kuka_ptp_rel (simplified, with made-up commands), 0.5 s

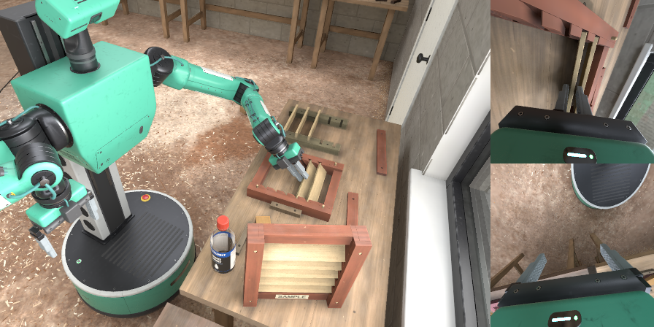R joints 102 84 -76 144 111 -104 62, 313 -339 205, 0 0 -100, 0 100 0, 110. L joints 47 49 -53 113 27 -78 -30, 661 278 42, 70 9 -71, 71 9 70, 16. Torso joints 449. Base. Camera 866 -566 859, -34 66 -67, 87 48 4

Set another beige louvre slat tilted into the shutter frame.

L: PTP_REL {A1 5.00, A2 9.40, A3 6.32, A4 -3.80, A5 26.59, A6 -7.44, A7 -12.81}
L: GRIP(25.8)
